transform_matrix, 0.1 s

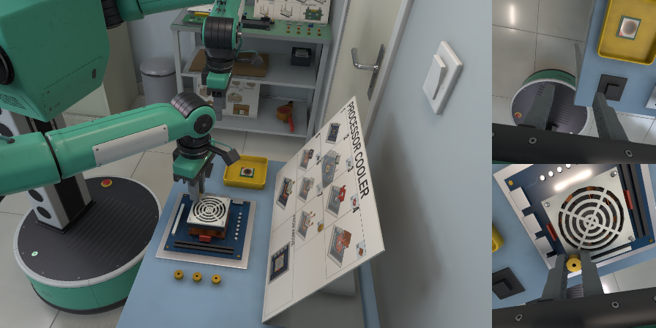R 609 -174 78, 0 -1 -100, 3 -100 1, 17. L 552 72 139, 0 -1 -100, 25 -97 1, 48. Camera 909 -684 675, -26 71 -66, 93 37 4
right matrix: 0.999 0.034 0.003 0.609 0.034 -0.999 -0.006 -0.174 0.003 0.006 -1.000 0.078; gripper: 0.017
left matrix: 0.967 0.255 -0.001 0.552 0.255 -0.967 -0.012 0.072 -0.004 0.011 -1.000 0.139; gripper: 0.048

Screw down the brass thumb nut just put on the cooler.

right matrix: 0.882 -0.471 0.007 0.609 -0.471 -0.882 -0.008 -0.173 0.010 0.004 -1.000 0.077; gripper: 0.010
left matrix: 0.967 0.255 -0.002 0.552 0.255 -0.967 -0.011 0.072 -0.004 0.010 -1.000 0.139
